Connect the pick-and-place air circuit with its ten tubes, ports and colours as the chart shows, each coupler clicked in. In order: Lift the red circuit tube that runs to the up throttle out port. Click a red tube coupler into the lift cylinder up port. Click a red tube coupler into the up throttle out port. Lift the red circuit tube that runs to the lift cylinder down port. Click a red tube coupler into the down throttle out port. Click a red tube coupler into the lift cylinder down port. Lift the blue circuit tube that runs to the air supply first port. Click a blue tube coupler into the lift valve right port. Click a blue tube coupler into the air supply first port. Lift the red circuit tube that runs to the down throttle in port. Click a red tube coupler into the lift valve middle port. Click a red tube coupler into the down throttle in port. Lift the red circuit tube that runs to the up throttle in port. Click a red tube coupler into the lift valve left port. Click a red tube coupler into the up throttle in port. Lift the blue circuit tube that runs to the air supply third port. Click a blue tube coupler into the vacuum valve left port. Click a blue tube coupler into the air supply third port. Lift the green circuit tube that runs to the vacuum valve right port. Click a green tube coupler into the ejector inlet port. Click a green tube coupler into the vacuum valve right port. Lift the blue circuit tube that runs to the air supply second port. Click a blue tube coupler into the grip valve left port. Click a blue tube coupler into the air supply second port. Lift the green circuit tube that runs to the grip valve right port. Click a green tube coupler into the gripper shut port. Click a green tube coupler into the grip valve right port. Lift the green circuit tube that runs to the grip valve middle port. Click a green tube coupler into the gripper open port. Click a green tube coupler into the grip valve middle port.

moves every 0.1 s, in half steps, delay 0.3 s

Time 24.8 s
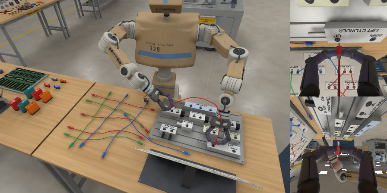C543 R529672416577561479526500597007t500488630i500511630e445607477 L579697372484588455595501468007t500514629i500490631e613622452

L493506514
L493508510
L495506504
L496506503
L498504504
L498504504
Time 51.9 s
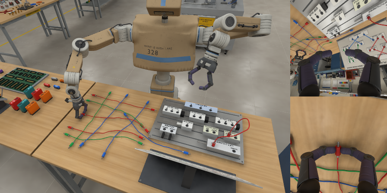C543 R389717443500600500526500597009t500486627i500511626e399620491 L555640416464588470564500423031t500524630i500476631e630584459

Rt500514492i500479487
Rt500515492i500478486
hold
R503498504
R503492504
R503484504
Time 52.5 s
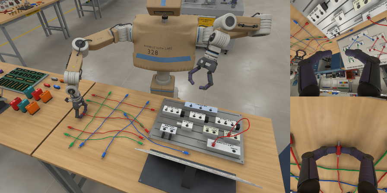C543 R389716443500600500526500597008t500488628i500512628e399620491 L556640417464588470564500423031t500524630i500476631e630584459

R501478503i500477483
R501474503
R504466502
R503462504
R501472503
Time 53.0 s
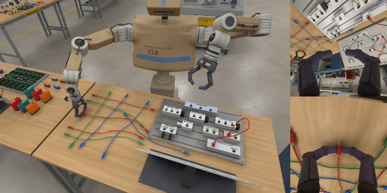C543 R389713443500600500526500597007t500489629i500512630e399618492 L556640417464588470564500423031t500524630i500476631e630584459

hold
R502496501
hold
R506496501499504497500 L500498504
R521488490497520489500 L488496514500506500500
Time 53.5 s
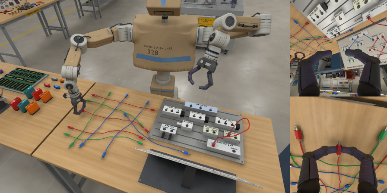C543 R389708444500600500526500597007t500489629i500512630e398615492 L556640417464588470564500423031t500524630i500476631e630584459

R536478478492538480500 L472498524499516497500
R545472474490546475500t500513492i500476482 L454518537500530496500
R548468473492550471500 L440542548501544494500
R550464472496550469500 L435556552501550494500
R551460470499550466500 L432562553502552496500
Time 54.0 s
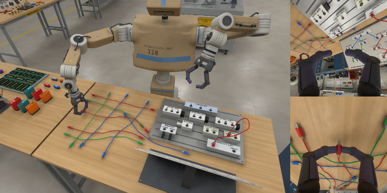C543 R395705439512599494548500588007t500489629i500512630e397615493 L549642421463589474555498416031t500524630i500476631e627584457

R548456473500548464500 L432562553502552501500
R549452475503546463500 L432564553503552504500e452532466
R549448478506544462500 L433564551502552505500
R549442478508544462500 L433564547502550505500
R548438482512544459500 L441560537501540507500
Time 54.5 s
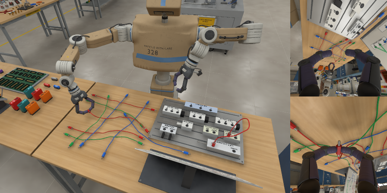C543 R408694430536592482579480558007t500489629i500512630e396617495 L531659436458590495510499400031t500524630i500476631e614590448

R548436484515540458500 L451550526501528507500
R547432488519536458500e505488494 L474528516502514505500
R546428490522536457500e506488496 L493508505501504503500
R546424494525532456500e505488496
R543424500527530456500e505490496
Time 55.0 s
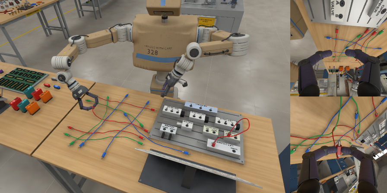C543 R421678424559577474581445520007t500489629i500512630e395616496 L516673445455588510478500403031t500524630i500476631e602600442

R538422504530526455500e505488496
R537418508532522456500e502484496
R537416512535518457500e504482497
R534412517538516457500i500476481e503484499
R531414523541512460500e504482497
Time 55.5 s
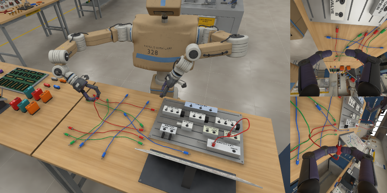C543 R432657423578556473553417483007t500489629i500512630e395612497 L516673444454588511478500403031t500524630i500476631e602600442

R528412528542508461500e505480496
R525414535546504463500e507476499
R522414540549498467500e505468498
R517416545550494469500e510464498
R515418546548492473500e510464498
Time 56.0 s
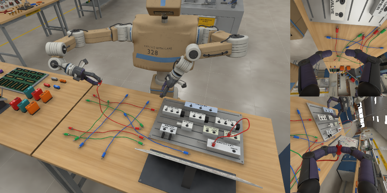C543 R439633429592533481518418445007t500489629i500512630e395607499 L516673444454588510478500403031t500524630i500476631e602600442

R511424531531494484500
R507430513
R504438505
R504448505
R504458505
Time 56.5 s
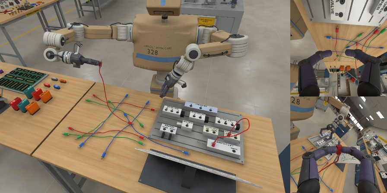C543 R441612437598520493507438422007t500489629i500512630e397597500 L516673444454588510478500403031t500524630i500476631e602600442

R505464503
R505470503
R504476502t500512493i500476480
R504480502
R504480505
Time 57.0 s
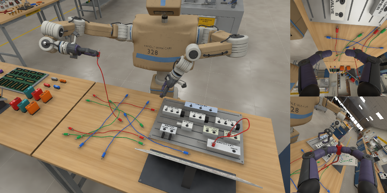C543 R441602438598520494508438422007t500489629i500512630e399591500 L516673444454588510478500403031t500524630i500476631e602600442

R504478505
R509476505
R534470513500492500500
R561462522500484500500
R575458529498482499500
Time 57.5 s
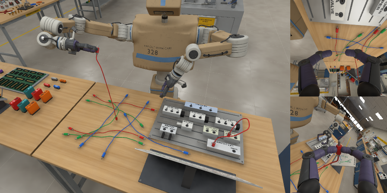C543 R442597438598520494508437422007t500489629i500512630e401589500 L516673444454588510478500403031t500524630i500476631e602600442

R578456531500480500500e517494484
R575462529500480500500e514502482
R575468529501480498500e514508478
R573482529499482497500e509520473
R578492529498482499500e512526468
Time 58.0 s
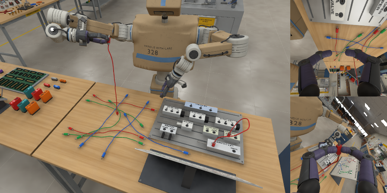C543 R460587444597520510521437425007t500488629i500512630e404586497 L516673445454588511478500403031t500524630i500476631e602600442

R576498528500482500500e516526465
R576498528501480498500e518528464
R576498528501480498500
R576498528500482500500
R574498527500482500500
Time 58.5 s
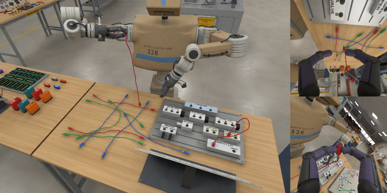C543 R479584451594520527533437430007t500488629i500512630e408592489 L516673444454588510478500403031t500524630i500476631e602600442

R568498526500482500500i500476479
R546498519
hold
R502498505499500497500
hold
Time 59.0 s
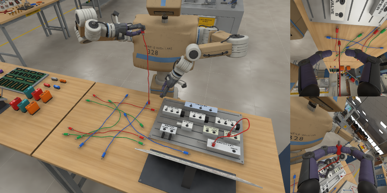C543 R496584457589520541544438435007t500488629i500512629e416595481 L516673444454588510478500403031t500524630i500476631e602600442

hold
hold
hold
hold
R504500506
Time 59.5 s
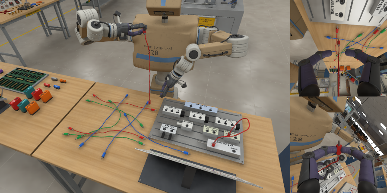C543 R496584457589519541543437436007t500488629i500512629e416596480 L516673444454588510478500403031t500524630i500476631e602600442

hold
hold
hold
hold
hold
